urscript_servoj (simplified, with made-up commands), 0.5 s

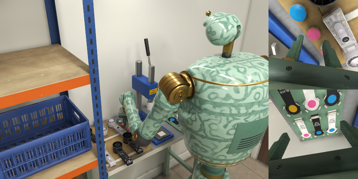R joints 24 14 -33 121 68 -139 82, 428 -117 155, 37 8 -93, -20 98 0, 110. L joints 16 17 -7 96 64 -119 16, 451 276 33, 15 -10 -98, 56 83 0, 42. Torso joints 414. Base. Camera -699 732 930, 81 -35 -47, -39 -92 0
right: servoj([0.4152, 0.2368, -0.5710, 2.1063, 1.1874, -2.4271, 1.4290])
right: rq_move(0)
left: servoj([0.2863, 0.3016, -0.1283, 1.6695, 1.1086, -2.0731, 0.2736])
left: rq_move(158)
set_torso([0.414])
set_base([0.000, 0.000, 0.0000])

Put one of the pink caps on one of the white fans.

left: servoj([0.2735, 0.3035, -0.1486, 1.6078, 1.0423, -1.9550, 0.2028])
